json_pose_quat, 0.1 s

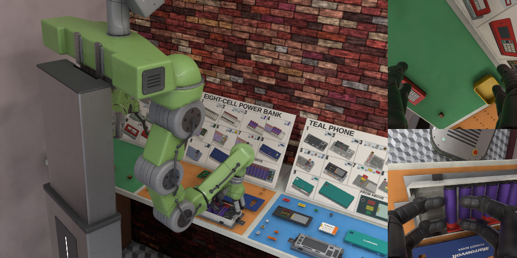R 359 -122 22, -6 20 -98, -33 92 21, 19, tips 18 -17 130, 18 17 130, -18 17 131, -18 -17 131. L 338 455 111, 0 0 -100, 92 -39 0, 126, tips 18 74 147, 18 -74 147, -18 -74 147, -18 74 147. Base. Camera -628 -1095 1029, 58 68 -45, 77 -64 4
{"right": {"position": [0.359, -0.122, 0.022], "rotation": [0.014, 0.169, -0.980, -0.104], "gripper": 0.019, "thumb": [0.018, -0.017, 0.130], "index": [0.018, 0.017, 0.130], "middle": [-0.018, 0.017, 0.131], "ring": [-0.018, -0.017, 0.131]}, "left": {"position": [0.338, 0.455, 0.111], "rotation": [0.001, 0.833, 0.553, -0.003], "gripper": 0.126, "thumb": [0.018, 0.074, 0.147], "index": [0.018, -0.074, 0.147], "middle": [-0.018, -0.074, 0.147], "ring": [-0.018, 0.074, 0.147]}, "base": [0.000, 0.000, 0.000]}

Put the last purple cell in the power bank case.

{"right": {"position": [0.371, -0.107, 0.038], "rotation": [0.008, 0.169, -0.981, -0.097], "gripper": 0.014, "thumb": [0.018, -0.015, 0.130], "index": [0.018, 0.014, 0.129], "middle": [-0.018, 0.014, 0.130], "ring": [-0.018, -0.014, 0.130]}, "left": {"position": [0.338, 0.456, 0.111]}}
